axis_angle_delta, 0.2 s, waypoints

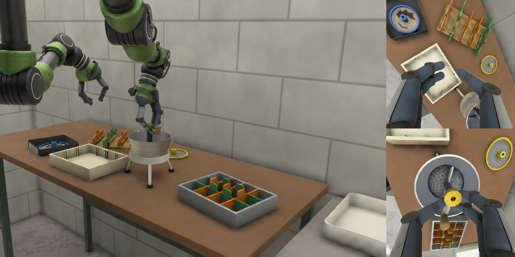R 481 242 191, 15 6 -99, 93 34 16, 14, tips 0 -15 142, 12 23 147, -12 10 144. L 390 504 253, 29 25 -92, 92 -36 19, 22, tips 0 20 145, 12 -19 147, -12 -19 147. Base. Camera -125 -812 497, 58 77 -25, 80 -59 3

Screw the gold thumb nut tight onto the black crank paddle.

right position: 0.1 0.0 0.2; rotation: -0.10 0.00 -0.99 0.6; gripper: 1.5; thumb: 0.0 -0.2 0.0; index: 0.0 0.2 0.0; middle: 0.0 0.2 0.0
left position: 0.0 0.0 0.0; gripper: 2.2; thumb: 0.0 0.0 0.0; index: 0.0 0.0 0.0; middle: 0.0 -0.1 0.0
base: 0.0 0.0 0.0
